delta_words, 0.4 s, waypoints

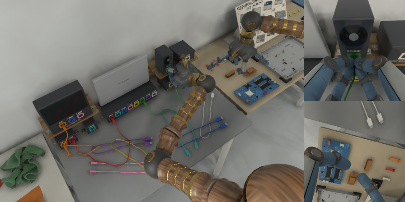R 388 986 945, 0 100 0, -6 0 100, 28, tips 0 -24 163, 145 0 158, 0 24 163, -146 0 157. L 59 1015 964, -48 47 74, 42 -62 66, 7, tips 0 13 179, 13 0 179, 0 -14 180, -14 0 179. Base. Camera 1184, -4 80 60, 100 5 0

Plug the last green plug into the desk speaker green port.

R down 1 away 1 close 1t500500500i499500500m500500500r501500500 L right 1 down 1 near 3 tipaway 0 close 7t500500499i499500500m490518490r518490490 B501500500
